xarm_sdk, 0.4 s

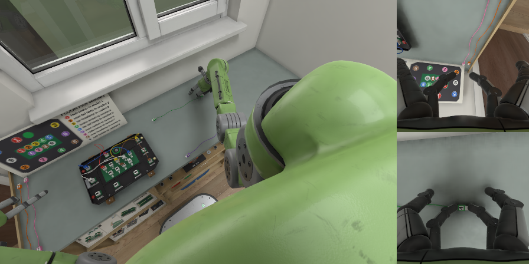R 612 -450 23, 42 5 -91, -2 -100 -7, 95, tips 18 -62 146, 18 50 148, -18 17 145, -18 -19 147. L 473 435 148, 49 8 -87, -17 99 0, 126, tips 18 98 131, 18 -104 128, -18 -21 146, -18 22 146. Base. Camera 86 -40 730, 39 -29 -87, -60 -80 0
right.set_servo_cartesian([611.8, -450.0, 23.3, -175.9, -24.9, -2.7])
right.set_gripper_position(643)
right.move_thumb(18.4, -61.8, 145.9)
right.move_index(18.4, 49.5, 148.2)
right.move_middle(-18.4, 17.3, 144.9)
right.move_ring(-18.4, -18.5, 147.2)
left.set_servo_cartesian([473.3, 434.7, 148.1, 180.0, 29.9, -170.4])
left.set_gripper_position(850)
left.move_thumb(18.4, 98.3, 130.6)
left.move_index(18.4, -104.0, 127.9)
left.move_middle(-18.4, -21.3, 146.5)
left.move_ring(-18.4, 21.7, 146.2)
base.move(0.0, 0.0, 0.0)

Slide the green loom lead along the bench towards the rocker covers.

right.set_servo_cartesian([612.0, -449.5, 22.6, -175.8, -24.9, -2.7])
right.set_gripper_position(850)
right.move_thumb(18.4, -84.6, 139.7)
right.move_index(18.4, 78.7, 141.0)
right.move_middle(-18.4, 8.4, 147.0)
right.move_ring(-18.4, -8.7, 143.5)
left.set_servo_cartesian([473.5, 434.9, 147.8, 180.0, 29.9, -170.4])
left.move_thumb(18.4, 98.3, 130.5)
left.move_middle(-18.4, -21.5, 146.1)
left.move_ring(-18.4, 21.8, 146.1)
base.move(0.0, -0.1, 0.0)
